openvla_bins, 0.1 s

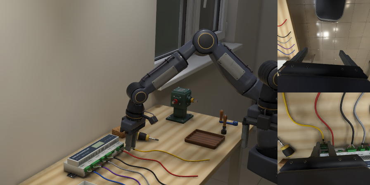R -32 208 1637, -12 92 36, -51 26 -82, 25. L 361 164 1204, -2 95 31, 79 21 -57, 110. Camera 1555, 2 -95 -31

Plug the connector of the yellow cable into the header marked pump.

127 128 129 128 128 128 0 128 128 128 128 128 128 255
